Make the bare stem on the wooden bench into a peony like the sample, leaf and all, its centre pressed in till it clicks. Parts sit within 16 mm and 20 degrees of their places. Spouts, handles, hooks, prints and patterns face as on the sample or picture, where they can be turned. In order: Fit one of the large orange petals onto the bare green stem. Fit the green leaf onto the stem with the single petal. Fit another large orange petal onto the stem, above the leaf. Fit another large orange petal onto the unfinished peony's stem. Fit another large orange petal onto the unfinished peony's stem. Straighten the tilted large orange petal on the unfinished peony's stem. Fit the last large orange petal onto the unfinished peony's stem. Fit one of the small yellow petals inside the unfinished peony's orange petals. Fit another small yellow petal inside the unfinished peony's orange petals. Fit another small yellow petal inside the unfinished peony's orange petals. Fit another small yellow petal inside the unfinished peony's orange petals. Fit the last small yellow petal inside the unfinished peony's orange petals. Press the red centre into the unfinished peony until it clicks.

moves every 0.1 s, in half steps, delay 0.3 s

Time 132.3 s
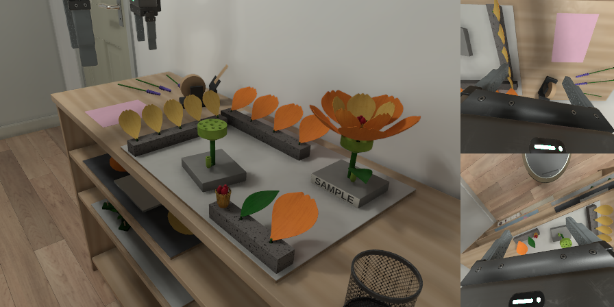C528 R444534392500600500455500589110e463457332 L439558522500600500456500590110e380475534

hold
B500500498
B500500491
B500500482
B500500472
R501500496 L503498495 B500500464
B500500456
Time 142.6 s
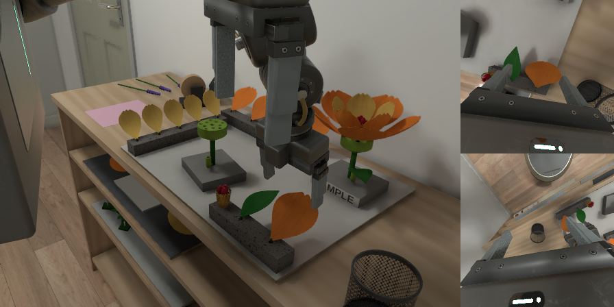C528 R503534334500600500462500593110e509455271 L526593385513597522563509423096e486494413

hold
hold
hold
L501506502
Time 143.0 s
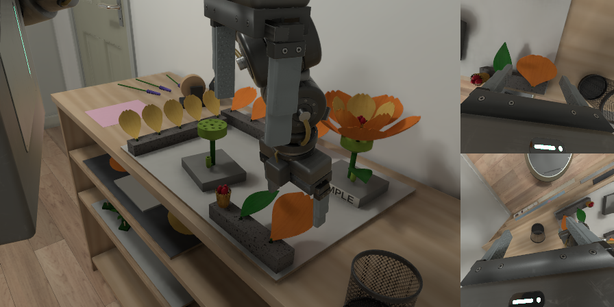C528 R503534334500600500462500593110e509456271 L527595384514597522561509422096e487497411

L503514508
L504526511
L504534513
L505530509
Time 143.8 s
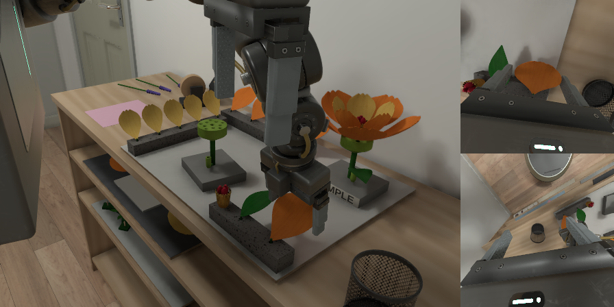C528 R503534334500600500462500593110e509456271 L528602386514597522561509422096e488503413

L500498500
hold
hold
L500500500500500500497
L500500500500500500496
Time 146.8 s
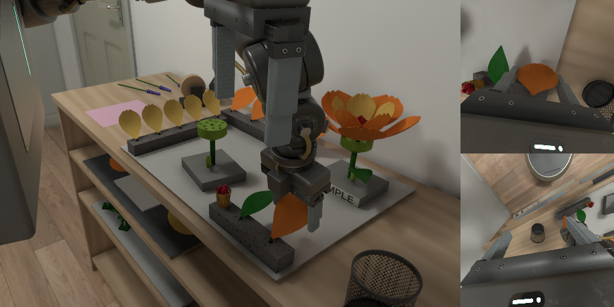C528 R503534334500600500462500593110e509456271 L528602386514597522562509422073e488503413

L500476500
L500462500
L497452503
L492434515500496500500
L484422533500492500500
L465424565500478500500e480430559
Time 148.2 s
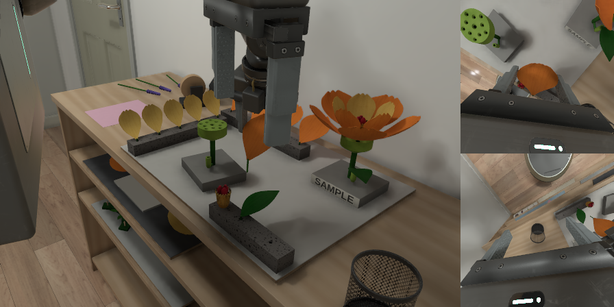C528 R502534334500600500462500593110e509456271 L510575418503596529590510458073e476475442

L432474624511446496500e447480581
L435476621511456496500e443482580
L440478611508470499500e443486574
L453490587504486501500e453494560
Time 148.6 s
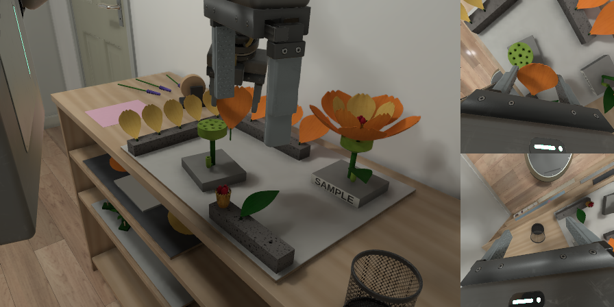C528 R502534334500600500462500593110e509456271 L497570443493594534599509495073e466469458

L467502564
L483516531
L495520510502500499500
L500516500
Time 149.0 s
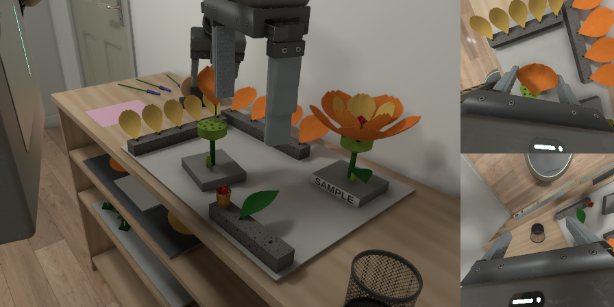C528 R502534335500600500462500593110e509456271 L486567464488592536599508513073e456468471

hold
hold
hold
L498504501500498500500
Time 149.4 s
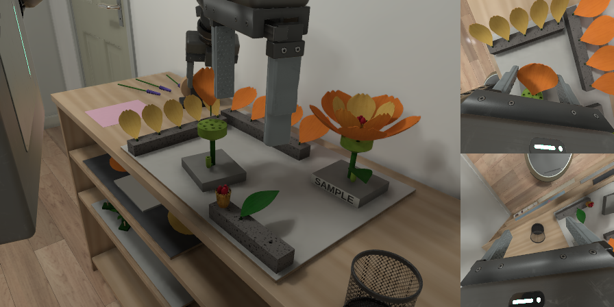C528 R503534334500600500462500593110e509456271 L485570466488592537599508513073e457470472

L498510501498496501500
L500514500
L500514500
L500514500
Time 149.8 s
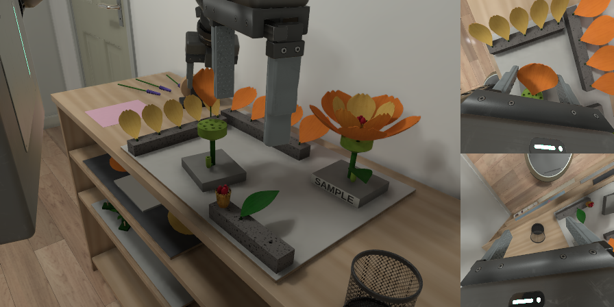C528 R502534334500600500462500593110e509456271 L485570466488592537599507514073e457470473

L498514501
hold
hold
hold
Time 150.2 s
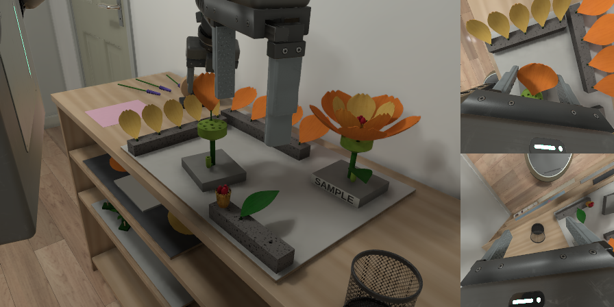C528 R503534334500600500462500593110e509456271 L485573466487592536599508515073e458472473

L500500500500500500523
hold
hold
hold
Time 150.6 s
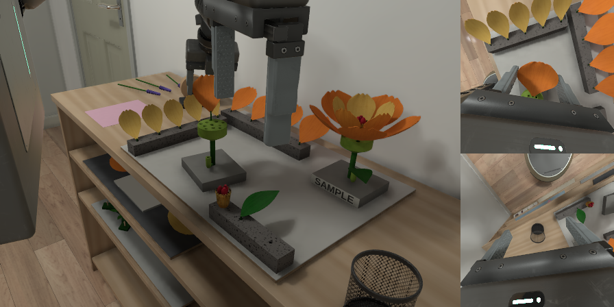C528 R503534334500600500462500593110e509456271 L485574466487592536599508515073e458473473

hold
hold
hold
L503496489492500496500
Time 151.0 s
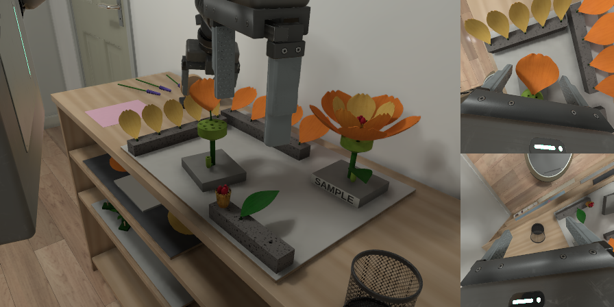C528 R502534334500600500462500593110e509456271 L485574466487592536599508515096e458473474

L505492477483500493500
L508486460463498485500
L511484450447496482500
L510484454452496482500e428510568
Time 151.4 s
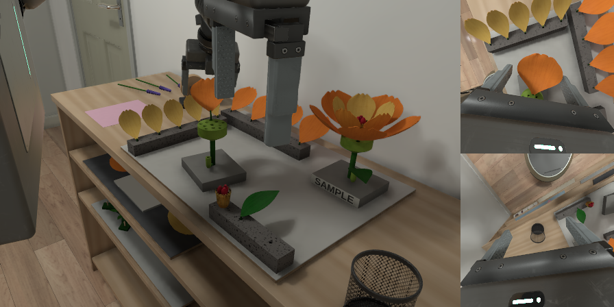C528 R503534334500600500462500593110e509456271 L485573465488594533599507515096e456472476

L508488468466498488500
L506492479483500493500
hold
hold
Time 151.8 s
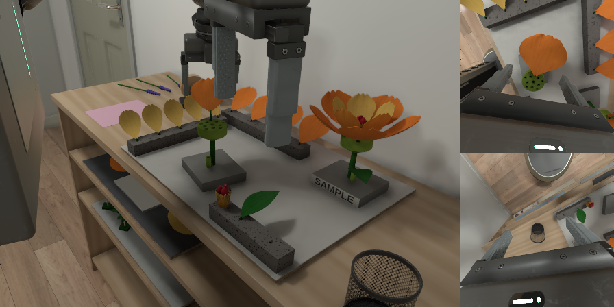C528 R502534334500600500462500593110e509456271 L487571457497600508599502516096e446474486

hold
hold
hold
hold
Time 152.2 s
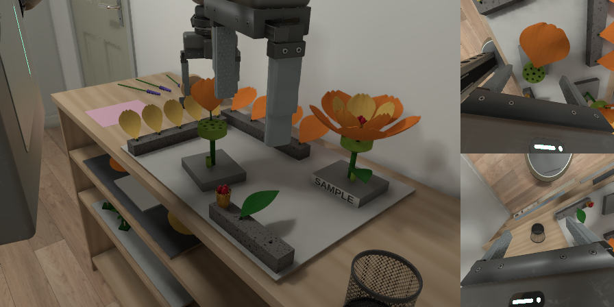C528 R503534334500600500462500593110e509456271 L488570454500600500599500516096e443474488

L498500501
hold
hold
hold
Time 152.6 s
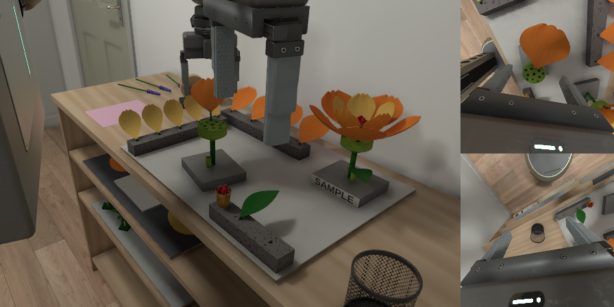C528 R502534334500600500462500593110e509456271 L487570455500600500599500516096e442474489

L499504498500500500460
L501508496500500500460
L501512491500500500460
L503516489500500500460
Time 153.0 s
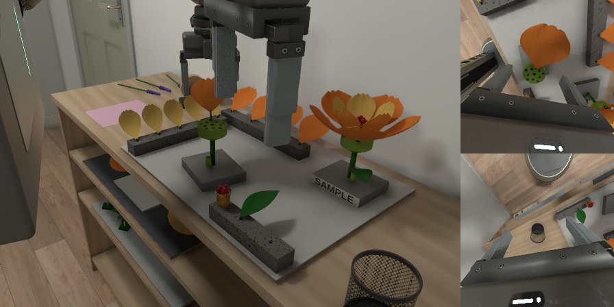C528 R502534334500600500462500593110e509456271 L487570455500600500599500516096e442474489

L503520489500500500460
L503522491500498500460
L502524493500498500460
L501524496500500500468
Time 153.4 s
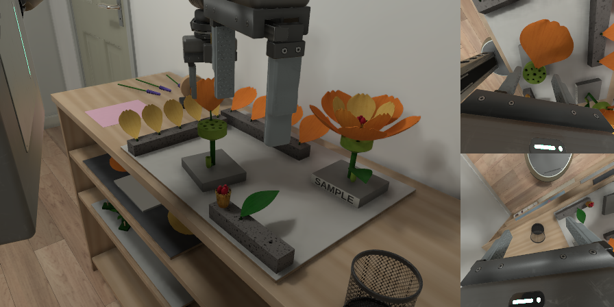C528 R503534334500600500462500593110e509456271 L487573453500600500599500516054e445476488

L499520498
L499520498
L499518498
L501518497
